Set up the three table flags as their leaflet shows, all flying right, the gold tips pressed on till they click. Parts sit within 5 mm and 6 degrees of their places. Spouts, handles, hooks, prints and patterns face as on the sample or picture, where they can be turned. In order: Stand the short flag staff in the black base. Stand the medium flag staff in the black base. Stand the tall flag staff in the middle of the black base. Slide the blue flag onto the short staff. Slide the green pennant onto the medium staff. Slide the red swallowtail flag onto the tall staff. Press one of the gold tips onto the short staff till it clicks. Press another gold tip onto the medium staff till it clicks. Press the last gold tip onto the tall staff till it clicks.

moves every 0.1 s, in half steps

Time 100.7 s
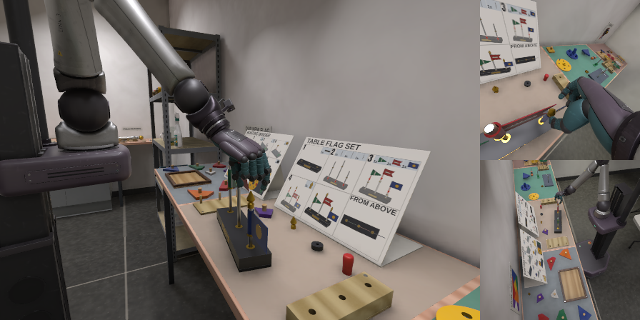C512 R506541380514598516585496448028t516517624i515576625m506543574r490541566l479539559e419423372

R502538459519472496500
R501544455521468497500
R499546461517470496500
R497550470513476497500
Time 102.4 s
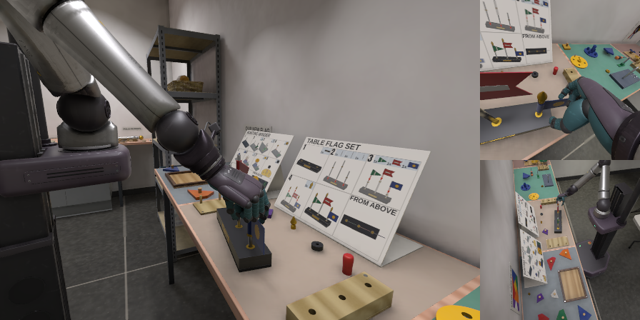C512 R504556371511594532595500468028t516517624i515576625m506543574r490541566l479539559e413444345

R511462505
R507448506
R503444503
R500454502
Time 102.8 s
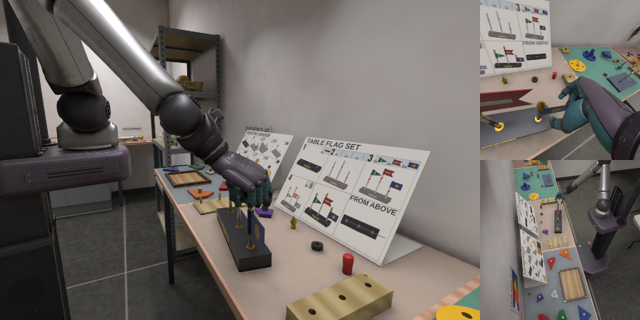C512 R505548371511594532595500468028t516517624i515576625m506543574r490541566l479539559e414436353

R500470502
hold
hold
hold
hold
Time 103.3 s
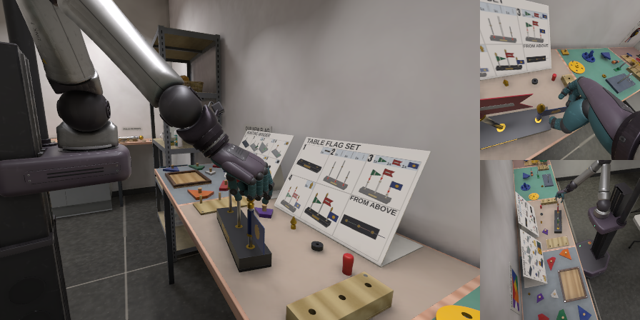C512 R505546371511594532595500468028t516517624i515576625m506543574r490541566l479539559e414432357

R508486492498506500500
R521474482498512501500
R538466487497522503500
R554464499495528505500
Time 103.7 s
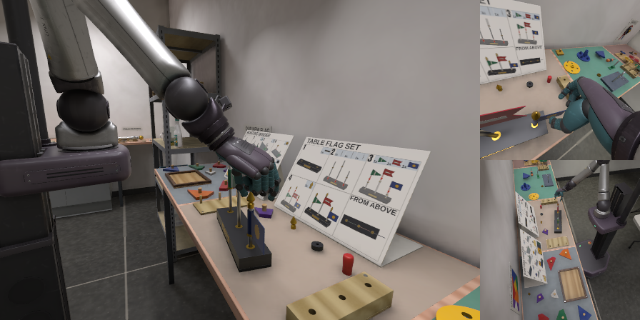C512 R509542369512594531592501460028t516517624i515576625m506543574r490541566l479539559e417429363

R560474517495532505500
R558488533495530505500
R552500541495528503500
R545506546495524503500
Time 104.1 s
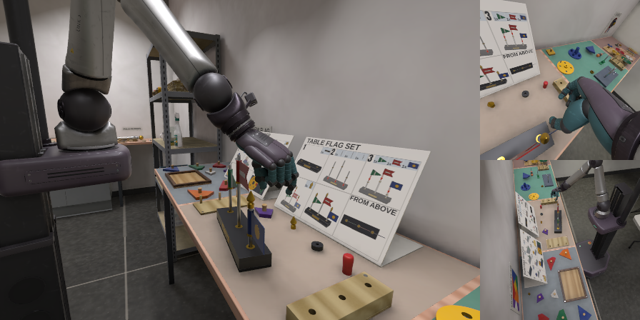C512 R519540374514596526583503444028t516517624i515576625m506543574r490541566l479539559e431423383

R537508544496520501500
R531510542496516501500
R526512539496514501500
R524516539497514503500e550514609
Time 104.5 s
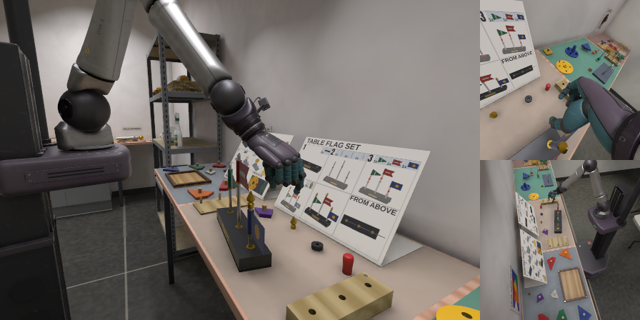C512 R525542380516596522577502436028t516517624i515576625m506543574r490541566l479539559e440424397

R526516539498514501500e545518610
R529512542496514501500e529516548
R527510542496514501500e516512500
R524512539497514503500e516512485
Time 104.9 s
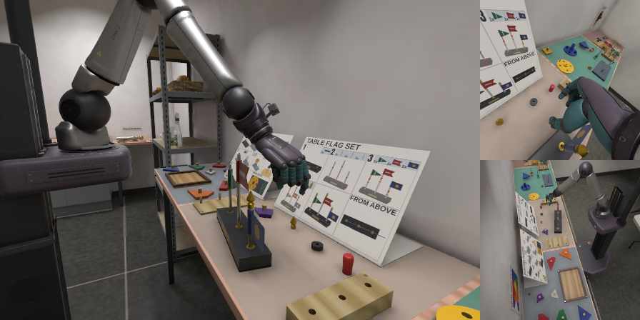C512 R530545387517597519571502430028t516517624i515576625m506543574r490541566l479539559e446426407

R522514538499514504500e522516501
R526518545498516501500e528520513
R535526566497524503500e540530528
R543534586495532503500e553542544
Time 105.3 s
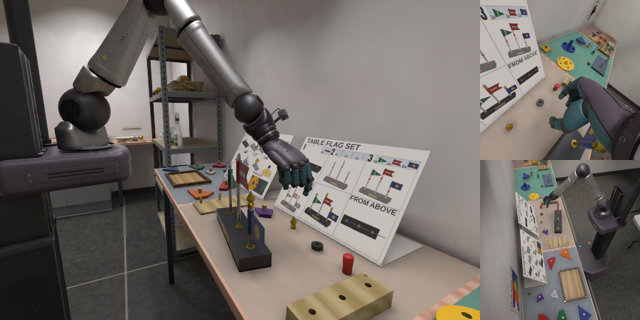C512 R536549396517597516563502422028t516517624i515576625m506543574r490541566l479539559e451430408

R543544605495534505500
R532550613495532505500
R517562607495530505500
R507572592495528503500
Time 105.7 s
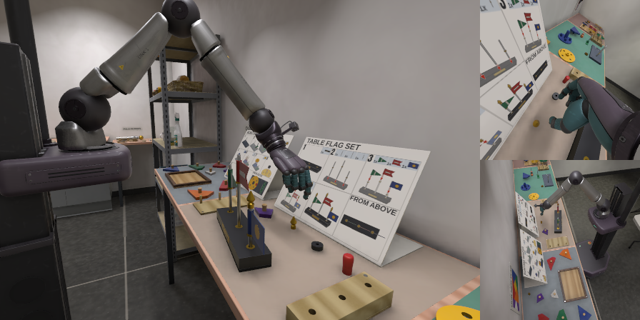C512 R542558414516598509546501411028t516517624i515576625m506543574r490541566l479539559e461439419

R499582565
R497586538498510501500e542566539
R496574517
R499558506
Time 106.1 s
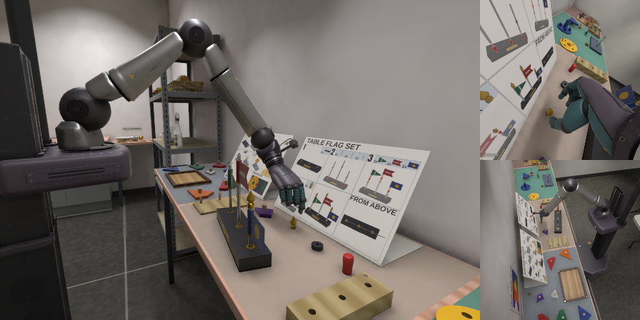C512 R542572421516599507540500409028t516517624i515576625m506543574r490541566l479539559e468450427

R500532502
hold
hold
hold
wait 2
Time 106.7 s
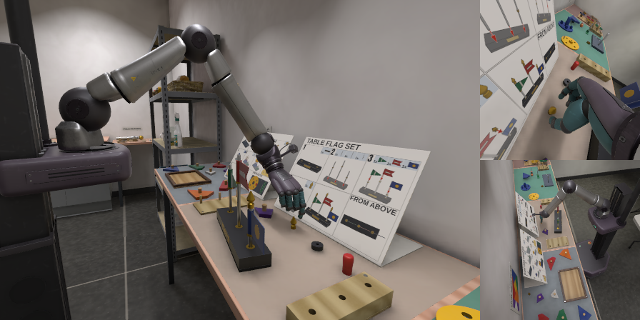C512 R542575421516599507541500409028t516517624i515576625m506543574r490541566l479539559e470453428

R499512498t500505500i500496500
R497524497
R497538497500500498500t499505500i499496500
R499540498t499504500i499496500
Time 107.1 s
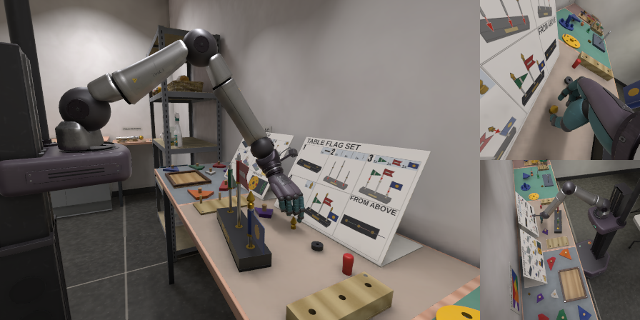C512 R542580421516598507541500409021t515522624i515573625m506543574r490541566l479539559e471456429

R497538497i500496500
R497530497t500503500i500495500
R497520497t500503500i500495500
Rt500504500i500495500
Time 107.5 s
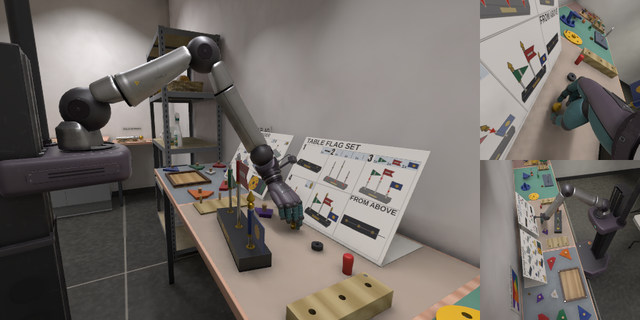C512 R542585421516598507540500409015t515525624i515567625m506543574r490541566l479539559e473460431

Rt500504500i500495500
Rt500504500i500495500
Rt500504500i500495500
Rt500504500i501495500
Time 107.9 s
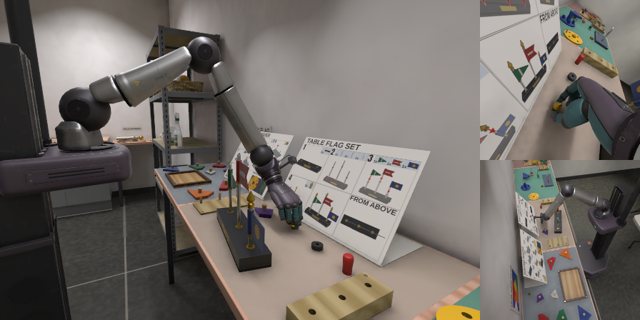C512 R542585421516598507541500409008t515530624i515562626m506543574r490541566l479539559e473460431

Rt500504500i501495500
Rt500504500i501495500
Rt500504500i500498500
Rt500505499i500494498m500500499
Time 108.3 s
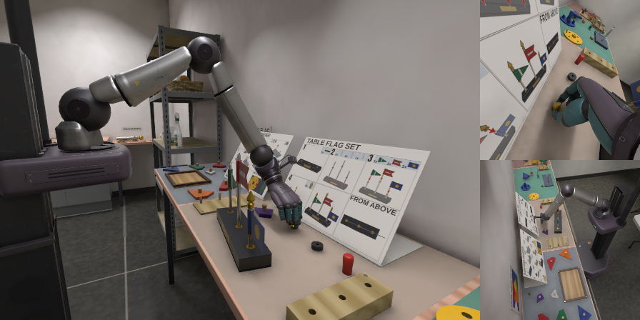C512 R541585421516598507540500409004t515532625i516559626m506543574r490541566l479539559e473460431

Rt501510497i502489496m500500497r500500497l500500498
Rt502515494i503484493
Ri503485494m500500497r500500497l501500497
Rt501516495i502485494m500500497r500500497
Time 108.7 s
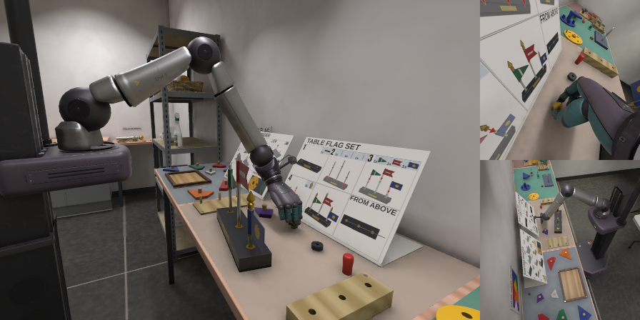C512 R541585421516598507541500409002t515533624i517557625m506544571r490541563l479539557e473460431

R498488500i502485495m500500497l501501498
R498472500m500500497r500500497l500500498e493480486
R498446500
R497422497t502515495m500500497r500500497l500500498
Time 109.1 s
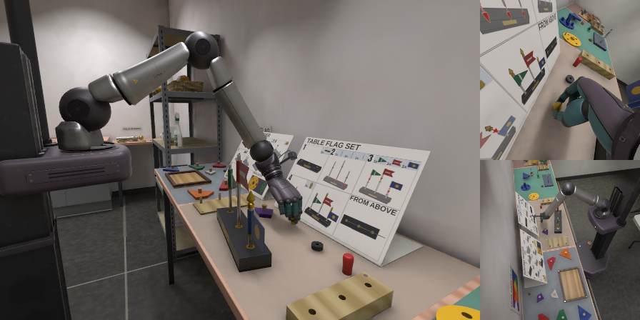C512 R541580421516598507541500409002t515534624i516557626m506544568r490540560l479539554e472457430

R493406496
R489402495m500500497r500501498l500501498
R485406494500492500500e456432471
R481414491500478500500m500501498r499501498
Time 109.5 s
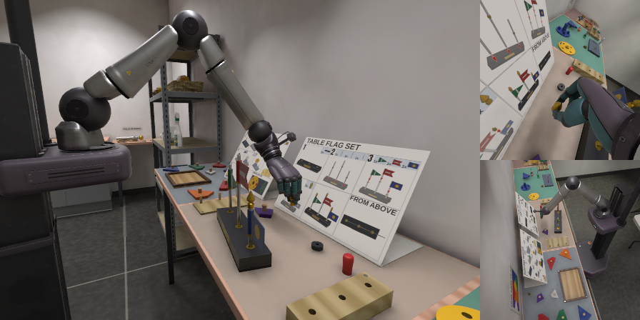C512 R540563420516598508543500410002t515534624i516557626m506544565r490541557l479540552e465445426

R480422489500466500500t503515495m500501498r499501499l500501499
R479426487500460500500
R477434486500460500500
R478444489500466500500r500501499l500501499
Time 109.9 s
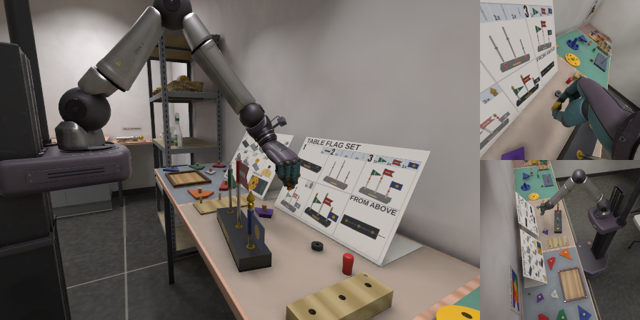C512 R536551418514598511562500422002t515533624i516557626m506545563r490542556l478541551e455434421

R483462492500476500500
R491478496
hold
R498498500500498500500
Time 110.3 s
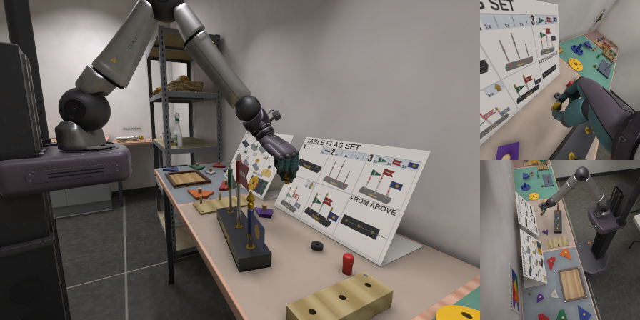C512 R535548418513598512568500427002t515533624i516557626m506545563r490543556l478542551e451430418

hold
hold
hold
B501504500
B502512500
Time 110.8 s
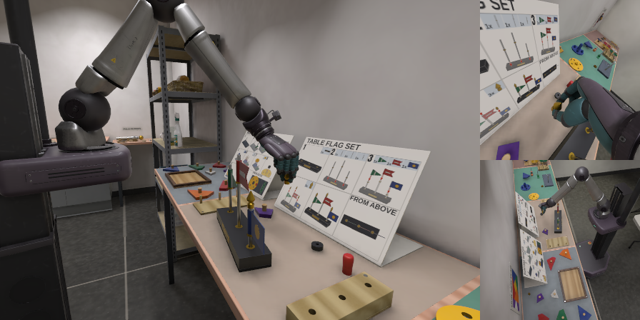C512 R535548418513598512568500427002t515533624i516557626m506545563r490543556l478542551e451430419

B503522500
B505531500
R495496503 B506539500
B507546500
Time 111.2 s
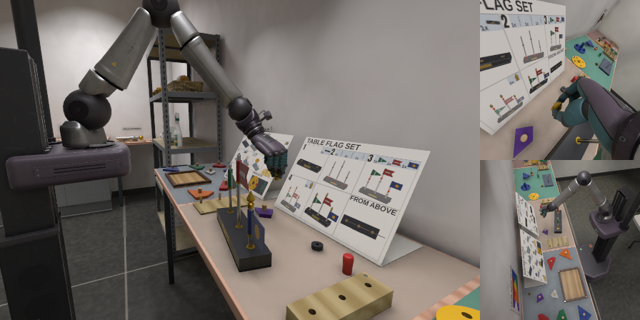C512 R528548432513598512568500427002t515533624i516557626m506545563r490543556l478542551e445430430

B508552500
R496498499 B509557500
B510562500
B510565500
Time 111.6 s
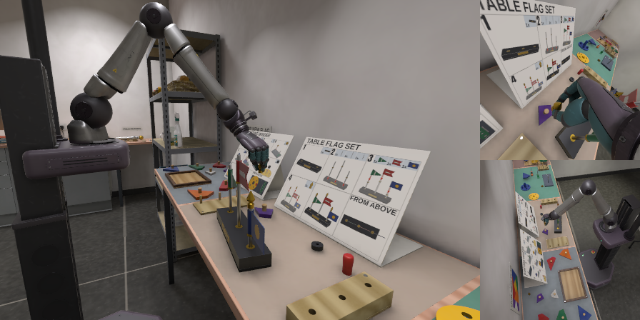C512 R517548455513598512568500427002t515533624i516557626m506545563r490543556l478542551e434430453

B510567500
B510567500
B511567500
B511566500
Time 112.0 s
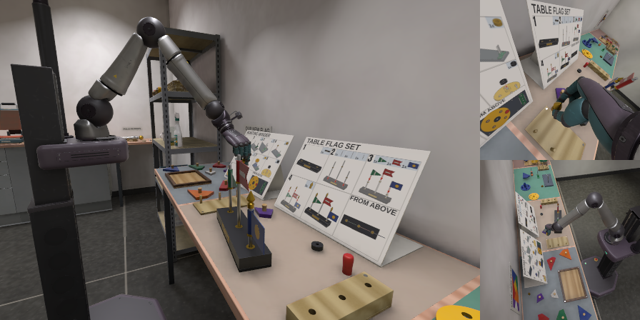C512 R504548483513598512568500427002t515533624i516557626m506545563r490543556l478542551e421430480

B510563500
B509559501
B508554501
B507548500
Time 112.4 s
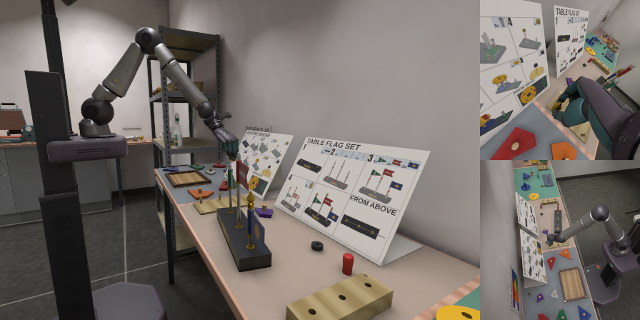C512 R492548507513598512568500427002t515533624i516557626m506545563r490543556l478542551e410430504

B506541500
B505533500
B504525500
B503517500
